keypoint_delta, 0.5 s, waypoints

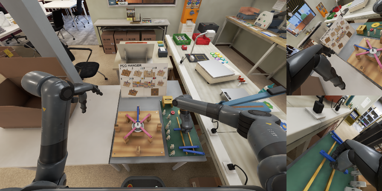R 294 729 329, -1 100 0, 10 0 -100, 8, tips 17 35 123, 25 60 124, 6 59 125, -13 41 59. L -254 417 330, -1 100 -1, -33 -1 -94, 96, tips 17 13 122, 29 -106 123, 6 -107 125, -18 -107 121. Base. Head 0 49. Camera 759, 0 75 66, 100 0 0

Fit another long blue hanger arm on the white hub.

R453418480511499505498501520t501510498i500496498m500494498r500501498 L501500500500501501500500501 B500500500
